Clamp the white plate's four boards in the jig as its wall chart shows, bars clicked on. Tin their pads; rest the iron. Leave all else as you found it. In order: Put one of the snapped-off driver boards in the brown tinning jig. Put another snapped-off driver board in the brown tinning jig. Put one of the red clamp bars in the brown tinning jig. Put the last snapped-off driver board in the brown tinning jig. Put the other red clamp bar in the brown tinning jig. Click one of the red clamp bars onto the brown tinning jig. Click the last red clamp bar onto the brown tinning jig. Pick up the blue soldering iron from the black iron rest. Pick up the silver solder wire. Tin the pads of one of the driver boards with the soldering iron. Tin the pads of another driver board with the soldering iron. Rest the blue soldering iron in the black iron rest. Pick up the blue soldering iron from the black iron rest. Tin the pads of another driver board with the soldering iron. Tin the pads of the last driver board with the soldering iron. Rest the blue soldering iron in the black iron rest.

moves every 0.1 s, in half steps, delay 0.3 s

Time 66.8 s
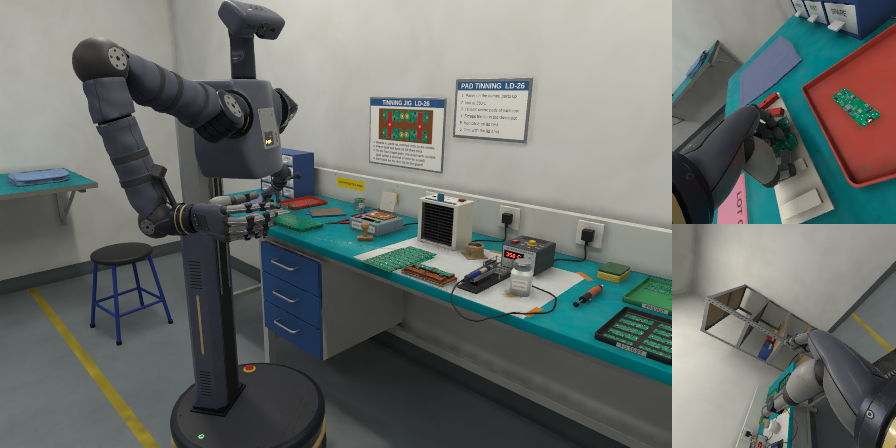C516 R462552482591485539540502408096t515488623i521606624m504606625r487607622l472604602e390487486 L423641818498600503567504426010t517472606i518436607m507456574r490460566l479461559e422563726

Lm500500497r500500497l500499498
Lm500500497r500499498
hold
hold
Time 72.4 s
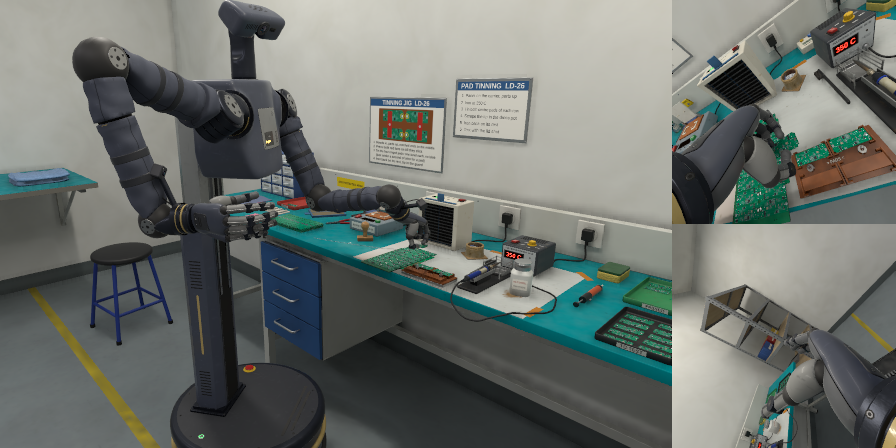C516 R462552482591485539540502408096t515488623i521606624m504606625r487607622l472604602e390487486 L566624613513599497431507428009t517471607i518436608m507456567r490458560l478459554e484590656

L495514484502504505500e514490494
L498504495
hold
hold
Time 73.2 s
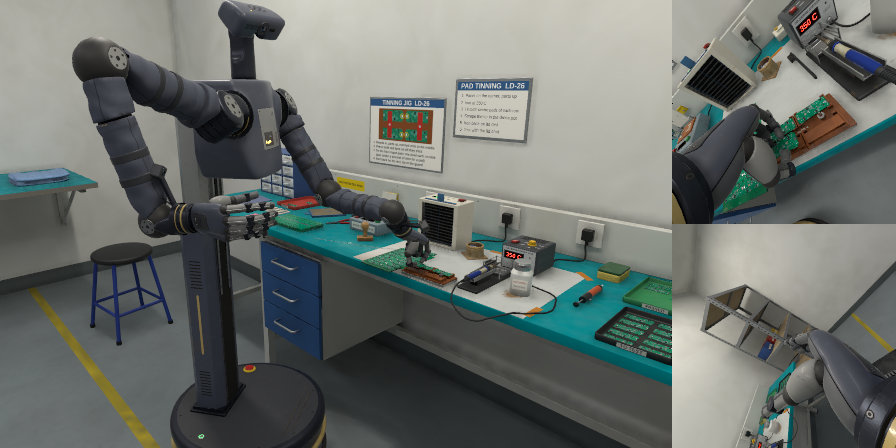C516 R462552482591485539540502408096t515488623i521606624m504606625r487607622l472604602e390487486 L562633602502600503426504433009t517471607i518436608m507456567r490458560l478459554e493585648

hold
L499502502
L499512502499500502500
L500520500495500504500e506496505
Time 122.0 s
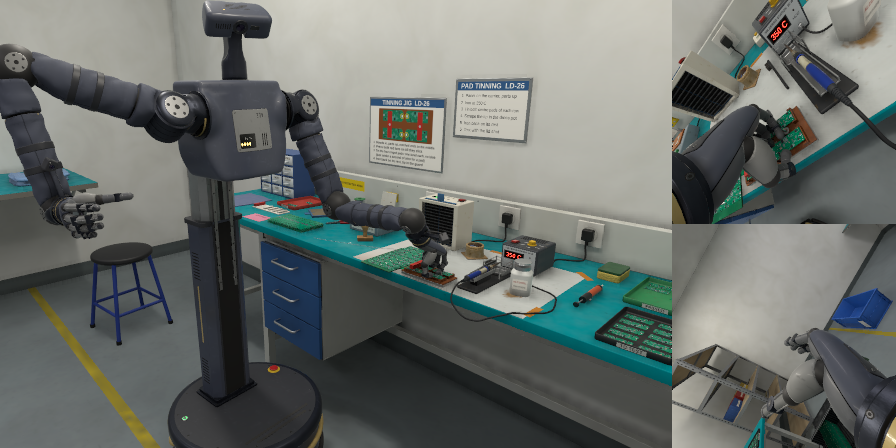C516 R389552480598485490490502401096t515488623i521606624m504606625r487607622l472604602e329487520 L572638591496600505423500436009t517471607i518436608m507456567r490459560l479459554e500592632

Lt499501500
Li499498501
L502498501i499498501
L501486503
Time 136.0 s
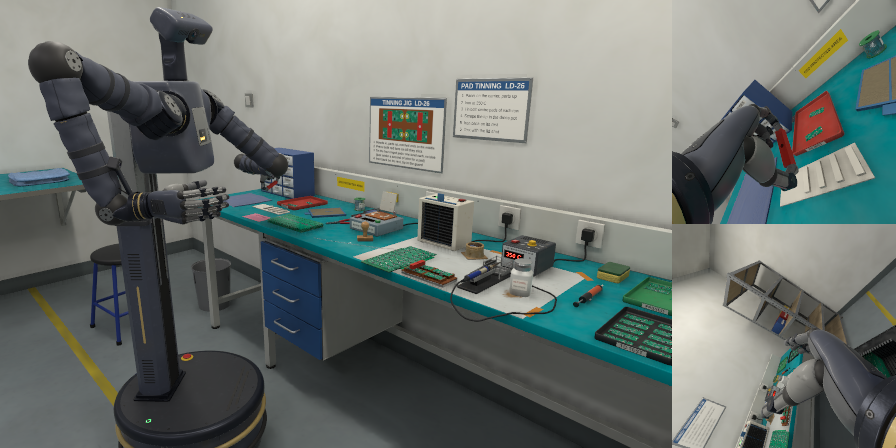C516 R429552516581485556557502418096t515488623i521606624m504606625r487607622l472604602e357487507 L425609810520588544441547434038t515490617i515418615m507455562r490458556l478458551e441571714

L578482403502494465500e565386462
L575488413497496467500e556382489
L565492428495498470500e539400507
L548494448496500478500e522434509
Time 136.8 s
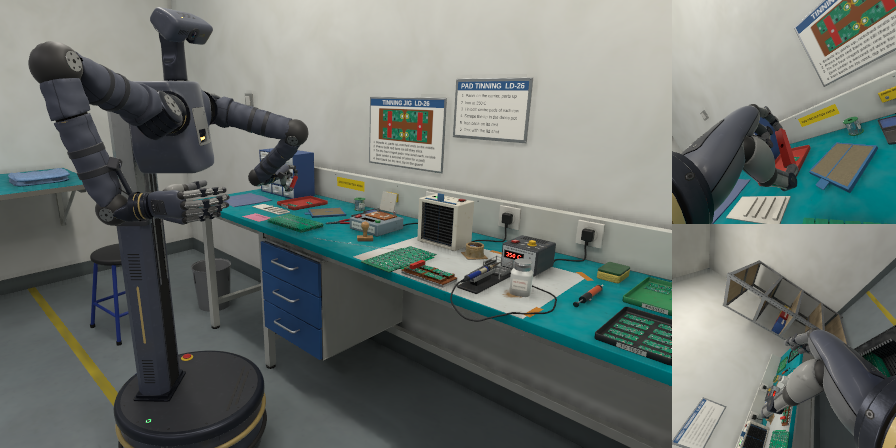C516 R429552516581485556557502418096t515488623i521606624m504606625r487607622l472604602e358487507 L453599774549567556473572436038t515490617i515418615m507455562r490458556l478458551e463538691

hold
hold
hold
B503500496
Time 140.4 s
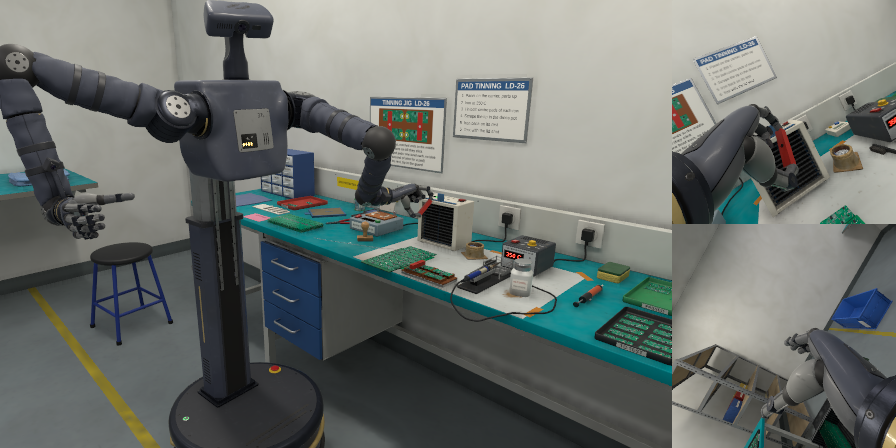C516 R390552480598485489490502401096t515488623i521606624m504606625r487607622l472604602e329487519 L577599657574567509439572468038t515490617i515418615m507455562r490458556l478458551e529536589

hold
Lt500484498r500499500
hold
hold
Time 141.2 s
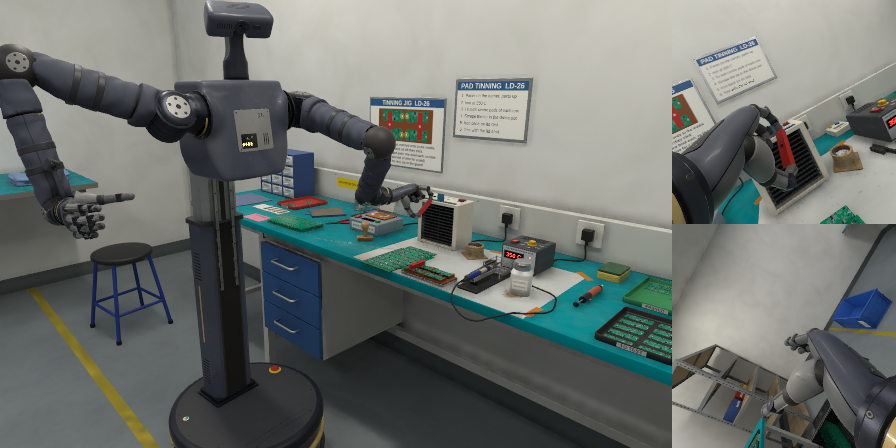C516 R390552480598485489490502401096t515488623i521606624m504606625r487607622l472604602e329487519 L577599658574567509439572468038t514490617i515418615m507455562r490457556l478458551e529536589

hold
hold
hold
hold
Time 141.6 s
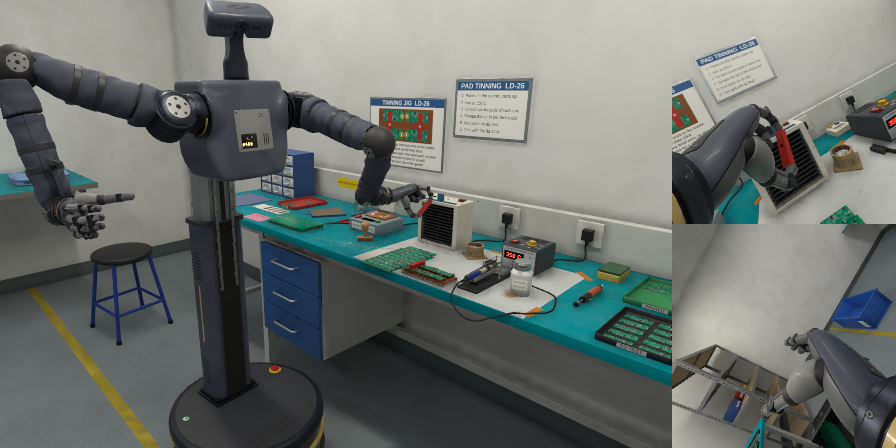C516 R390552480598485489490502401096t515488623i521606624m504606625r487607622l472604602e329487519 L577599658574567509439572468038t514490617i515418615m507455562r490457556l478458551e529536589

hold
hold
hold
hold
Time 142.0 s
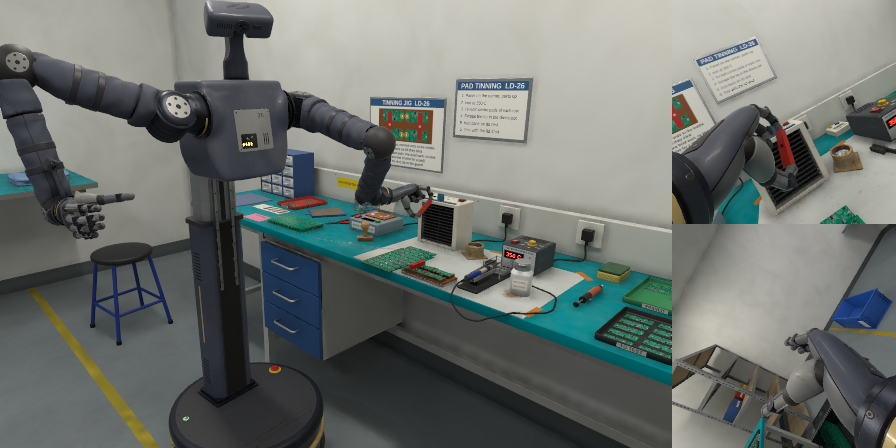C516 R390552480598485489490502401096t515488623i521606624m504606625r487607622l472604602e329487519 L577599658574567509439572468038t514490617i515418615m507455562r490457556l478458551e529536589

hold
Lt502484498
hold
hold
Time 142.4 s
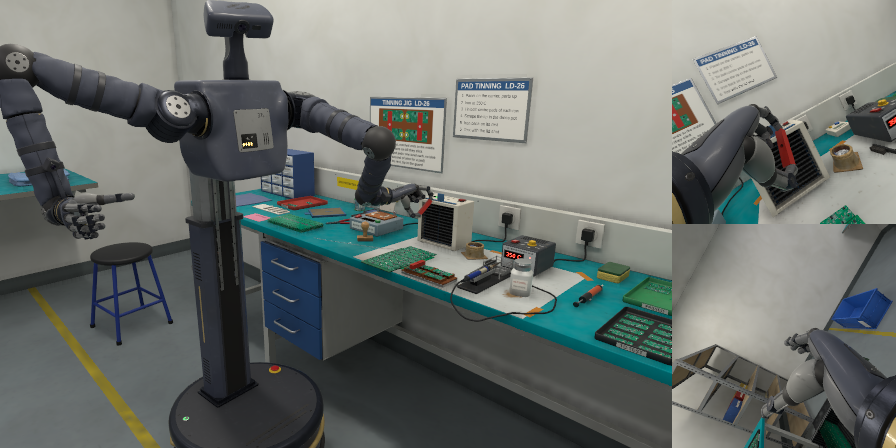C516 R390552480598485489490502401096t515488623i521606624m504606625r487607622l472604602e329487519 L577599658574567509439572468038t514490617i515418615m507455562r490457556l478458551e529536589

hold
hold
hold
hold
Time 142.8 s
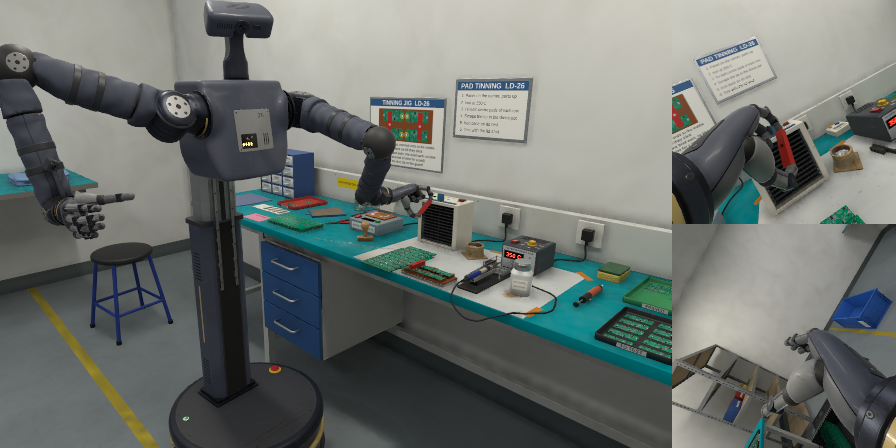C516 R390552480598485489490502401096t515488623i521606624m504606625r487607622l472604602e329487519 L577599658574567509439572468038t514490617i515418615m507455562r490457556l478458551e529536589

hold
hold
hold
hold
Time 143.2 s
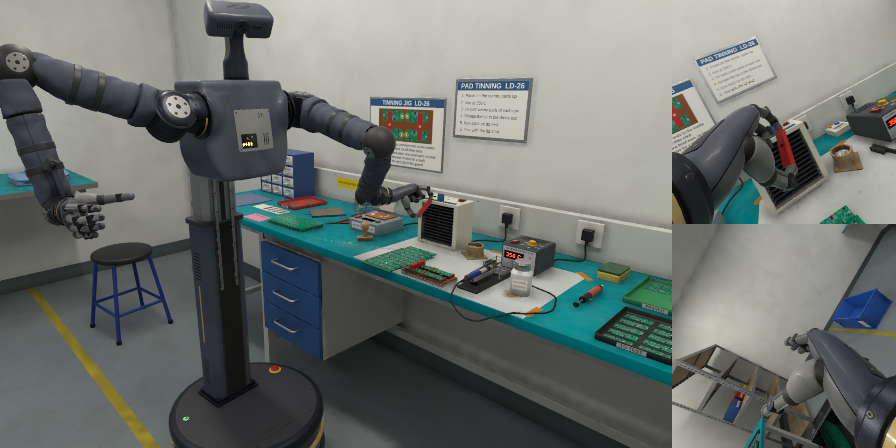C516 R390552480598485489490502401096t515488623i521606624m504606625r487607622l472604602e329487519 L577599658574567509439572468038t514490617i515418615m507455562r490457556l478458551e529536589

hold
hold
Lt503484498
hold
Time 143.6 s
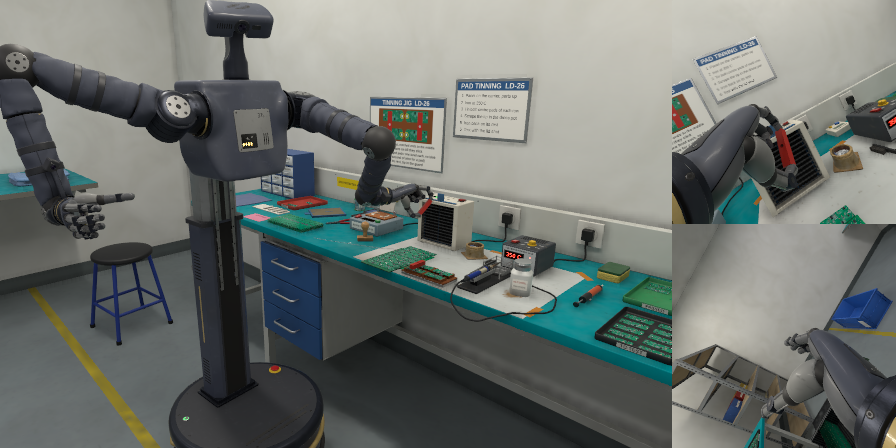C516 R390552480598485489490502401096t515488623i521606624m504606625r487607622l472604602e329487519 L577599658574567509439572468038t514490617i515418615m507455562r490457556l478458551e529536589

hold
hold
hold
hold
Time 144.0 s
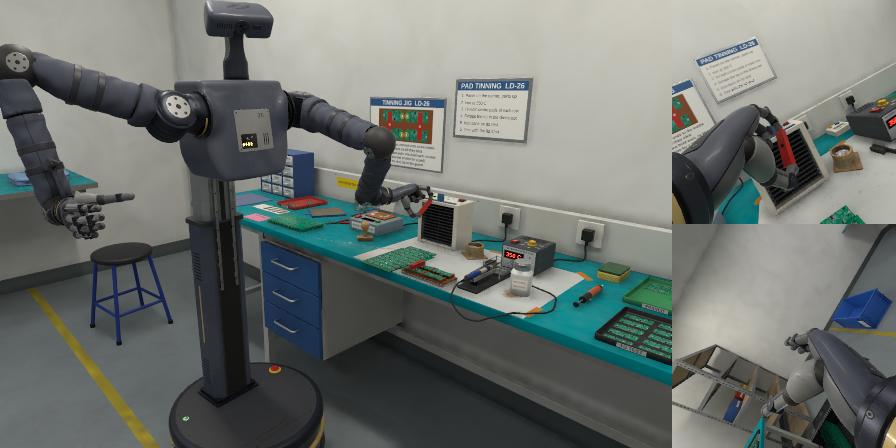C516 R390552480598485489490502401096t515488623i521606624m504606625r487607622l472604602e329487519 L577599658574567509439572468038t515490617i515418615m507455562r490457556l478458551e529536589

hold
hold
hold
hold
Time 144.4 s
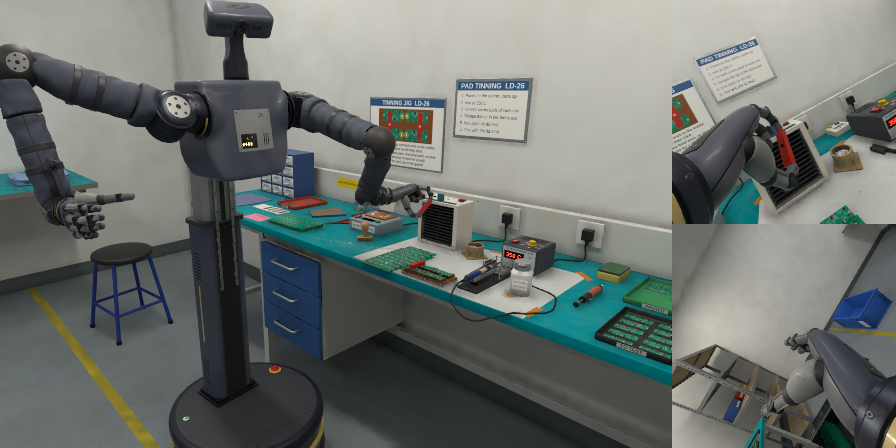C516 R390552480598485489490502401096t515488623i521606624m504606625r487607622l472604602e329487519 L577599658574567509439572468038t515490617i515418615m507455562r490457556l478458551e529536589

hold
hold
hold
hold
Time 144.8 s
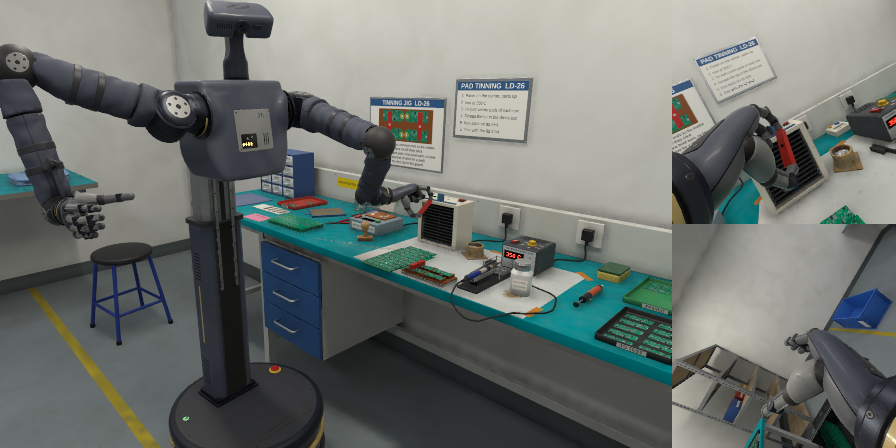C516 R390552480598485489490502401096t515488623i521606624m504606625r487607622l472604602e329487519 L577599658574567509439572468038t515490617i515418615m507455562r490457556l478458551e529536589

hold
hold
hold
hold
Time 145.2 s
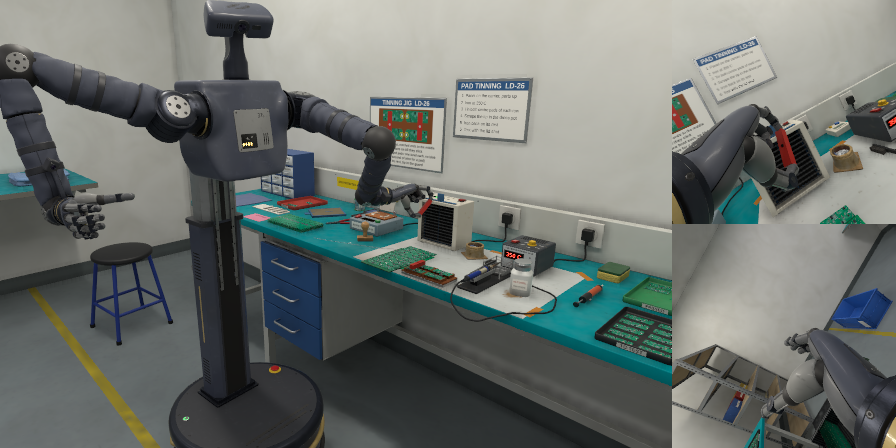C516 R390552480598485489490502401096t515488623i521606624m504606625r487607622l472604602e329487519 L577599658574567509439572468038t515490617i515418615m507455562r490457556l478458551e529536589

hold
hold
hold
hold
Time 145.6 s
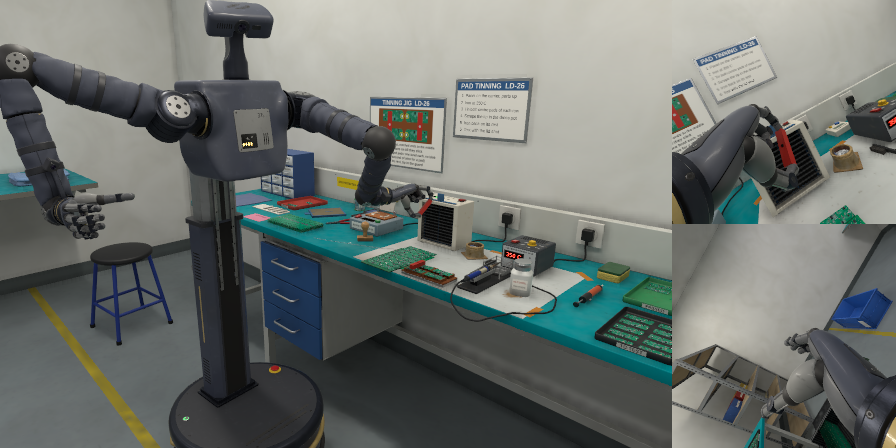C516 R390552480598485489490502401096t515488623i521606624m504606625r487607622l472604602e329487519 L577599658574567509439572468038t515490617i515418615m507455562r490457556l478458551e529536589

Lt500484498
hold
hold
hold
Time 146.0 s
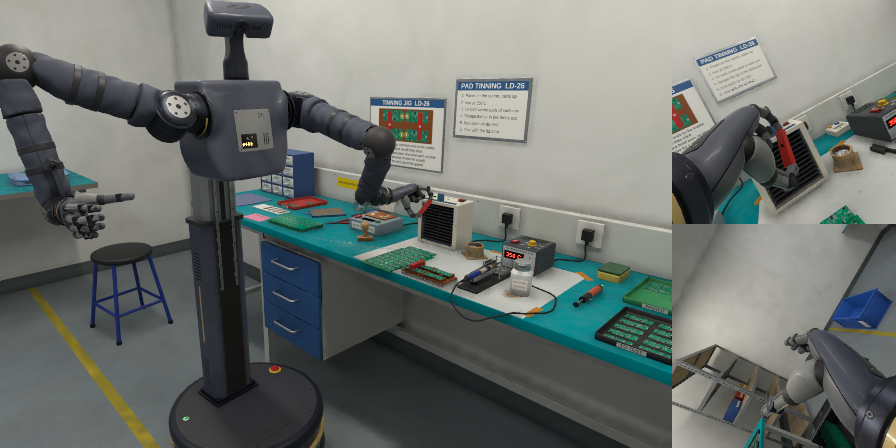C516 R390552480598485489490502401096t515488623i521606624m504606625r487607622l472604602e329487519 L577599658574567509439572468038t515490617i515418615m507455562r490457556l478458551e529536589

hold
hold
hold
hold
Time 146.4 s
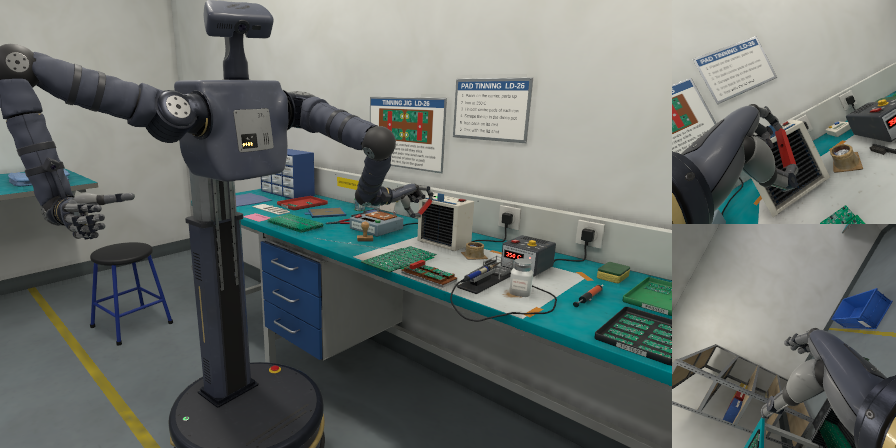C516 R390552480598485489490502401096t515488623i521606624m504606625r487607622l472604602e329487519 L577599658574567509439572468038t514490617i516418615m507455562r490457556l478458551e529536589

hold
hold
hold
hold
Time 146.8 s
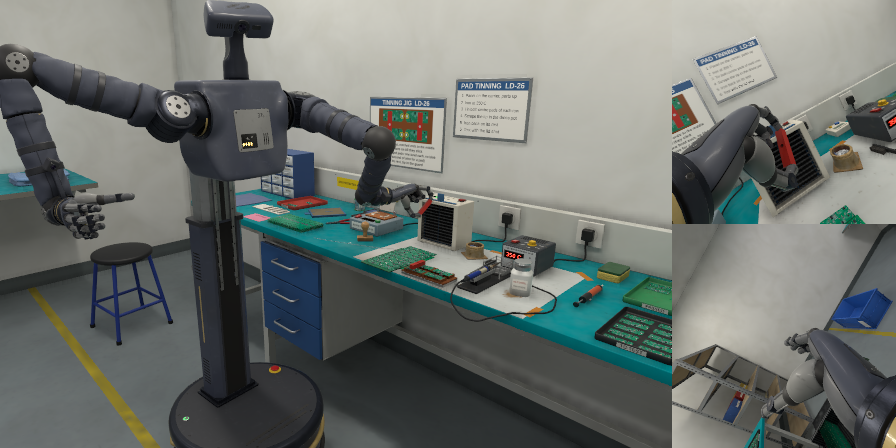C516 R390552480598485489490502401096t515488623i521606624m504606625r487607622l472604602e329487519 L577599658574567509439572468038t514490617i516418615m507455562r490457556l478458551e529536589

hold
hold
hold
hold
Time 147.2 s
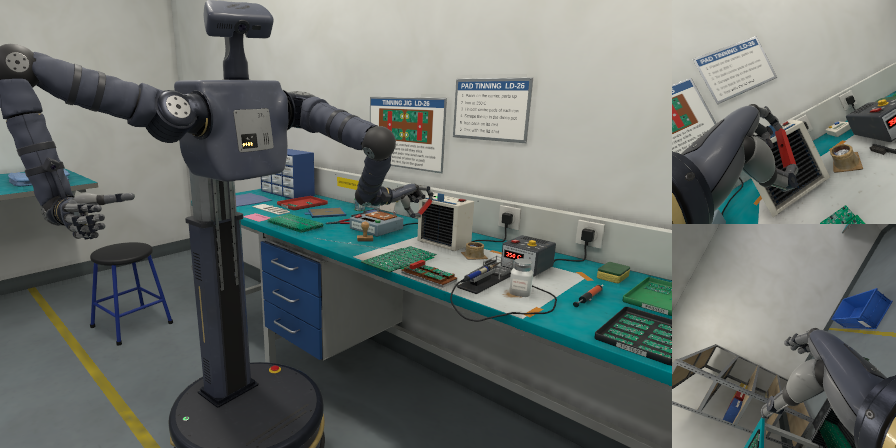C516 R390552480598485489490502401096t515488623i521606624m504606625r487607622l472604602e329487519 L577599658574567509439572468038t514490617i516418615m507455562r490457556l478458551e529536589

hold
hold
Le479516484
Le458532471
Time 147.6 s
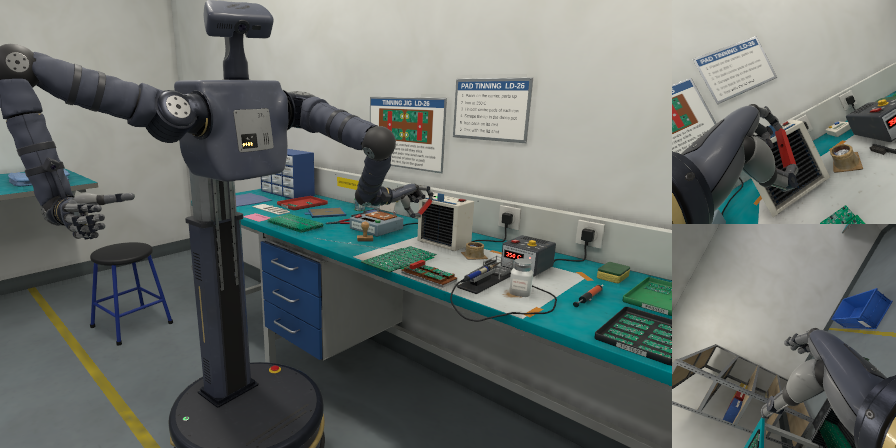C516 R390552480598485489490502401096t515488623i521606624m504606625r487607622l472604602e329487519 L577599658574567509439572468038t514490617i516418615m507455562r490457556l478458551e529536589

Le449540469
Le447540472
L502500496500498504500e453524473
L504498493497492514500e469490473
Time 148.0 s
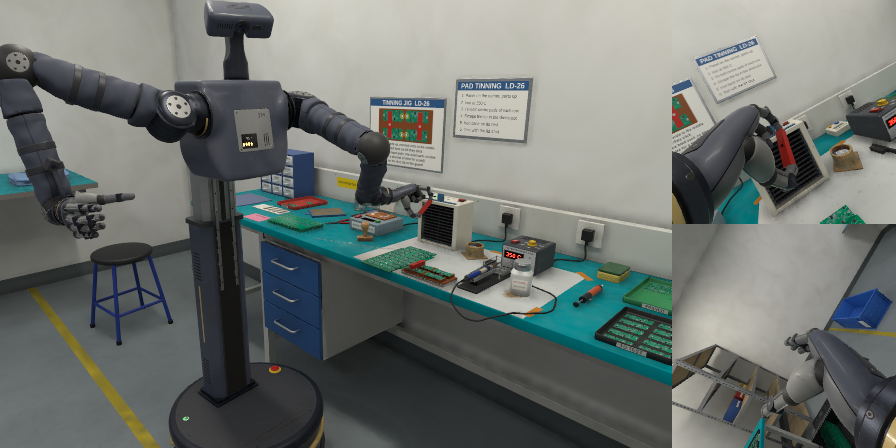C516 R390552480598485489490502401096t515488623i521606624m504606625r487607622l472604602e329487519 L577600658574567509438572468038t514490617i516418615m507455562r490457556l478458551e525540586

L510496485494486524500e496442473
L516494479493482535500
L517496473490478545500
L517496473490476549500
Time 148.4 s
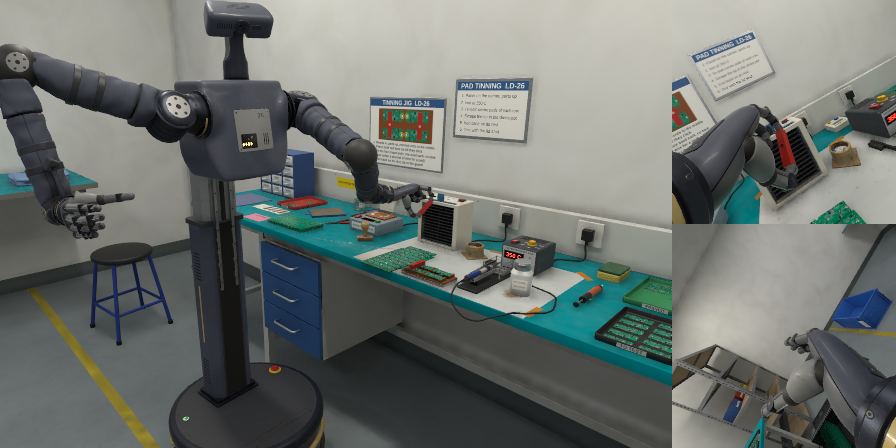C516 R390552480598485489490502401096t515488623i521606624m504606625r487607622l472604602e330487519 L577600657569572510435567465038t514490617i516418615m507455562r490457556l478458551e516544581

L519494472489474551500e528356512
L519496472490474553500
L518502462488476553500
L515510445490478549500t502484498
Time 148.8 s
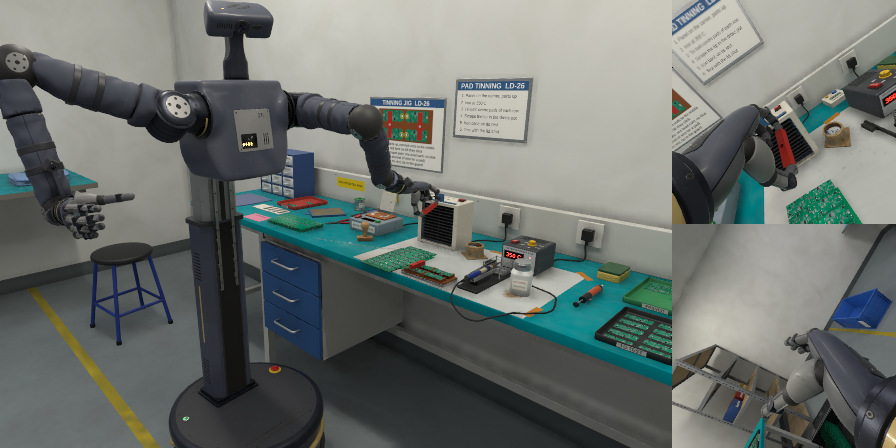C516 R390552480598485489490502401096t515488623i521606624m504606625r487607622l472604602e329487519 L580600651540590514424541449038t514490617i516418615m507455562r490457556l478458551e519521577

L510520421493484535500
L500530401497492519500
L492540390
L491544387e445548451
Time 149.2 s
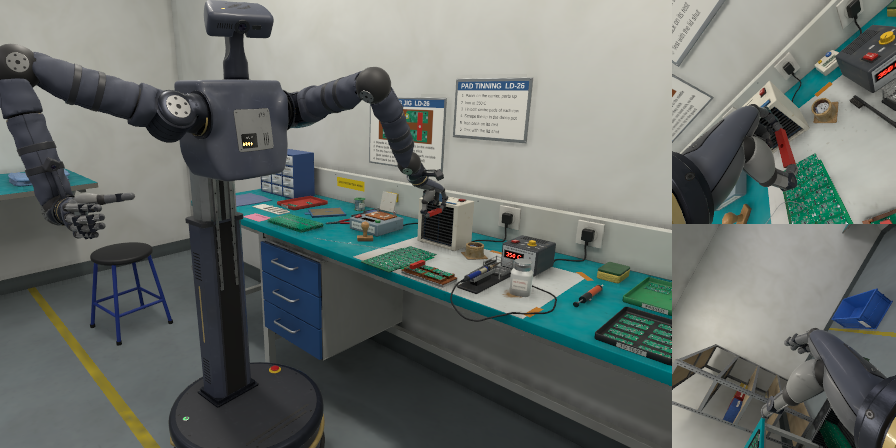C516 R390552480598485489490502401096t515488623i521606624m504606625r487607622l472604602e329487519 L582601641504599510425510434038t514490617i516418615m507455562r490457556l478458551e524497584

L490544389e457538466
L491544392e467532476
L493544397e479530484
L492542403e489524492
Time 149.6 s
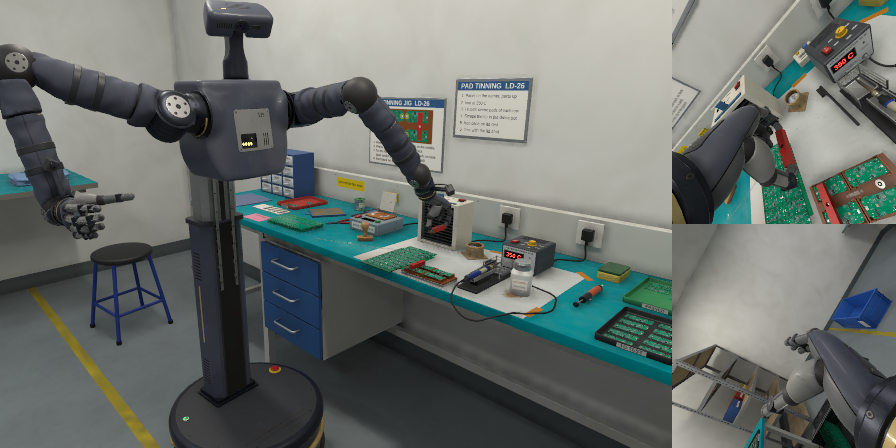C516 R389552480598485489490502401096t515488623i521606624m504606625r487607622l472604602e329487519 L581610617499600509426506433038t515490617i516418615m507455562r490457556l478458551e515504575

L495544427e501532498
L498552456e508542502
L499552481
L500544496
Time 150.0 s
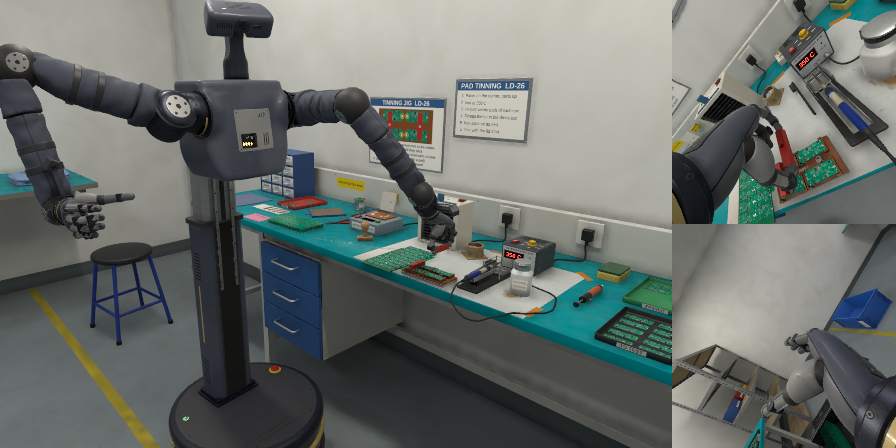C516 R390552480598485489490502401096t515488623i521606624m504606625r487607622l472604602e329487519 L579619596499600509426506433038t515490617i516418615m507455562r490457556l478458551e510510571

L500528500
L499512502
hold
hold
